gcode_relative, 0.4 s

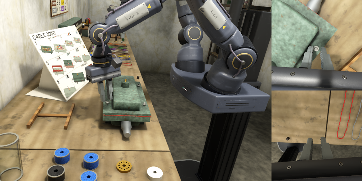R 392 -434 219, 0 0 -100, 0 -100 0, 18. L 558 196 98, -14 2 -99, 93 36 -13, 17. Base. Camera 655 908 427, -25 -89 -38, -97 24 9

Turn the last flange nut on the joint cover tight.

T1 G91 G1 X0.0 Y-0.4 Z-0.1
T2 G91 G1 X0.4 Y-1.3 Z-3.0 A4.7 B-2.8 C40.5 S17.4
